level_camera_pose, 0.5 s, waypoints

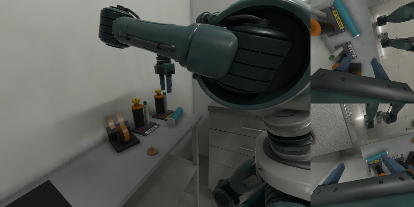R 257 68 814, 0 100 0, -61 0 -80, 110. L 35 158 689, -2 100 -1, 38 0 -93, 59. Base. Camera 385, -3 31 95, 99 11 0
R564517454500600500439500420110 L509540422498600499538500407059 B500500500

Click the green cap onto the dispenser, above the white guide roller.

done
